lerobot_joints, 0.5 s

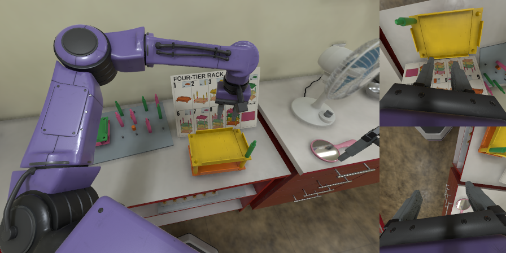R joints 154 56 51 117 89 112 -133, 401 -233 372, 0 0 -100, 56 83 0, 94. L joints 120 27 66 91 -37 -96 104, 525 96 270, 4 1 -100, -31 95 0, 38. Torso joints 831. Base. Head 27 51. Camera 119 35 691, 56 28 -78, 45 -89 0
{"right_j1.pos": 154.1, "right_j2.pos": 55.8, "right_j3.pos": 50.5, "right_j4.pos": 117.0, "right_j5.pos": 89.3, "right_j6.pos": 112.3, "right_j7.pos": -132.8, "right_grip.pos": 100, "left_j1.pos": 119.9, "left_j2.pos": 27.1, "left_j3.pos": 65.5, "left_j4.pos": 91.4, "left_j5.pos": -36.8, "left_j6.pos": -96.0, "left_j7.pos": 103.8, "left_grip.pos": 40, "t1.pos": 831.0, "forward.pos": 0.0, "left.pos": 0.0, "turn_left.pos": 0.0, "pan.pos": 26.6, "tilt.pos": 51.1}

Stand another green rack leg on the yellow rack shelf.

{"right_j1.pos": 154.2, "right_j2.pos": 55.8, "right_j3.pos": 50.5, "right_j4.pos": 116.9, "right_j5.pos": 89.3, "right_j6.pos": 112.4, "right_j7.pos": -132.9, "right_grip.pos": 100, "left_j1.pos": 121.9, "left_j2.pos": 44.7, "left_j3.pos": 60.6, "left_j4.pos": 93.7, "left_j5.pos": -42.8, "left_j6.pos": -98.4, "left_j7.pos": 98.1, "left_grip.pos": 40, "t1.pos": 830.1, "forward.pos": 0.0, "left.pos": 0.0, "turn_left.pos": 0.0, "pan.pos": 26.6, "tilt.pos": 51.1}
